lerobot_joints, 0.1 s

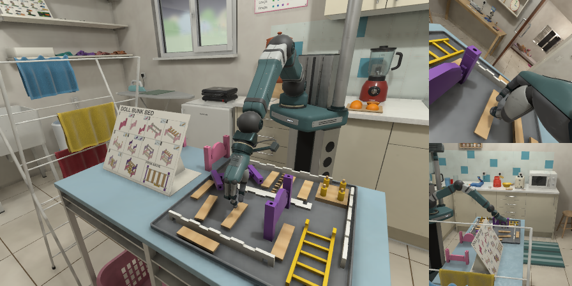R joints -38 53 79 7 7, 609 450 63, 1 10 -100, 84 53 6, 8, tips 15 30 124, 16 62 126, 6 44 74. Torso joints 637. Base. Camera 850 930 462, -32 -87 -37, -93 36 -4
{"j1.pos": -37.8, "j2.pos": 53.2, "j3.pos": 79.1, "j4.pos": 7.1, "j5.pos": 6.8, "grip.pos": 8, "thumb_x.pos": 15.0, "thumb_y.pos": 30.4, "thumb_z.pos": 124.2, "index_x.pos": 15.6, "index_y.pos": 62.3, "index_z.pos": 125.6, "middle_x.pos": 6.3, "middle_y.pos": 43.9, "middle_z.pos": 74.4, "t1.pos": 637.4, "forward.pos": 0.0, "left.pos": 0.0, "turn_left.pos": 0.0}

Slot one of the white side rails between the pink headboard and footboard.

{"j1.pos": -37.2, "j2.pos": 60.9, "j3.pos": 64.2, "j4.pos": 12.4, "j5.pos": 5.9, "grip.pos": 8, "thumb_x.pos": 14.3, "thumb_y.pos": 30.4, "thumb_z.pos": 124.8, "index_x.pos": 15.4, "index_y.pos": 62.0, "index_z.pos": 125.6, "middle_x.pos": 6.3, "middle_y.pos": 43.9, "middle_z.pos": 74.3, "t1.pos": 637.4, "forward.pos": 0.0, "left.pos": 0.0, "turn_left.pos": 0.0}
